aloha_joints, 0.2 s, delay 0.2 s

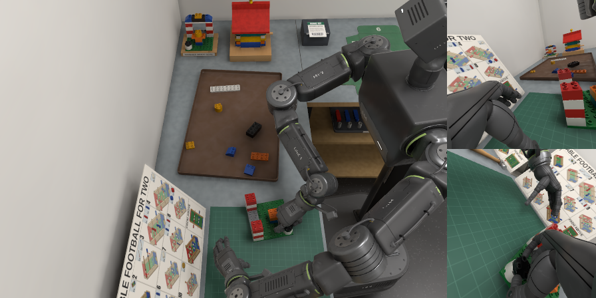R joints 77 -6 -106 97 37 -81 98, 405 165 31, 1 -1 -100, 96 26 0, 19, tips 13 17 90, 14 59 90, 5 38 53, -8 36 47, -18 35 43. L joints 88 36 -138 47 -163 -69 -85, 577 229 66, -28 -51 -81, -56 78 -30, 81, tips 13 10 103, 18 -89 104, 3 -90 105, -11 -90 102, -24 -88 86. Torso joints 679. Base. Camera 626 634 1093, -5 -61 -79, -99 14 -5
[1.543, 0.624, -2.413, 0.823, -2.844, -1.202, -1.477, 1.00, 0.013, 0.010, 0.103, 0.018, -0.089, 0.104, 0.003, -0.090, 0.105, -0.011, -0.090, 0.102, -0.024, -0.088, 0.086, 1.340, -0.102, -1.852, 1.692, 0.644, -1.419, 1.711, 0.23, 0.013, 0.017, 0.090, 0.014, 0.059, 0.090, 0.005, 0.038, 0.053, -0.008, 0.036, 0.047, -0.018, 0.035, 0.043, 0.679, 0.000, 0.000, 0.000]

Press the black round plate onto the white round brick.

[1.542, 0.624, -2.413, 0.823, -2.844, -1.201, -1.478, 1.00, 0.013, 0.010, 0.103, 0.018, -0.089, 0.104, 0.003, -0.090, 0.105, -0.011, -0.090, 0.102, -0.024, -0.088, 0.086, 1.373, -0.105, -1.852, 1.705, 0.674, -1.420, 1.721, 0.24, 0.014, 0.016, 0.090, 0.014, 0.062, 0.091, 0.005, 0.037, 0.058, -0.008, 0.035, 0.049, -0.018, 0.034, 0.045, 0.680, 0.000, 0.000, 0.000]
